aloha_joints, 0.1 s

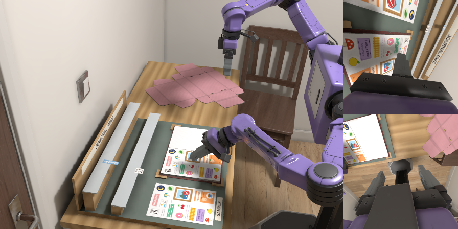R joints 143 24 58 96 106 100 -156, 459 -80 285, 0 0 -100, 0 -100 0, 94. L joints 71 73 96 129 14 74 139, 538 255 88, 73 1 -68, 68 0 73, 0. Torso joints 726. Base. Camera 455 1256 919, 14 -82 -55, -98 -18 2
[1.242, 1.271, 1.684, 2.252, 0.248, 1.286, 2.433, 0.00, 2.493, 0.420, 1.012, 1.668, 1.842, 1.752, -2.727, 1.00, 0.726, 0.000, 0.000, 0.000]

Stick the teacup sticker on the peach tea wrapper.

[1.275, 1.169, 1.660, 2.364, 0.263, 1.560, 2.413, 0.00, 2.494, 0.419, 1.012, 1.666, 1.842, 1.754, -2.729, 1.00, 0.725, 0.000, 0.000, 0.000]
